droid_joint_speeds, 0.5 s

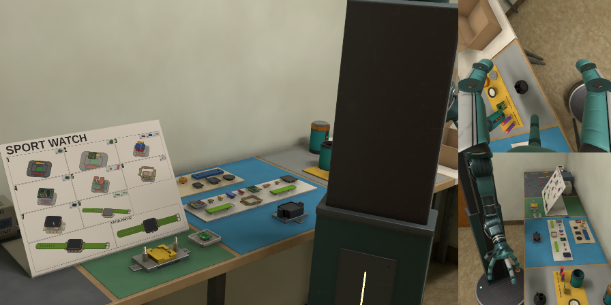R joints 14 3 129 10 -64 166, 512 -90 204, 47 -11 -87, -88 -2 -47, 148, tips 0 -84 153, 73 42 153, -73 42 153. Torso joints 779. Base. Camera -1292 -132 694, 88 35 -32, 39 -92 5

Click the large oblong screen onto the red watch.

[-0.01, 0.00, 0.00, -0.01, 0.00, 0.01, 0.00, 0.000, 0.000, 0.000, 0.000, 0.000, 0.000, 0.000, 0.000, 0.000, 0.000, 0.029, 0.002, 0.300]
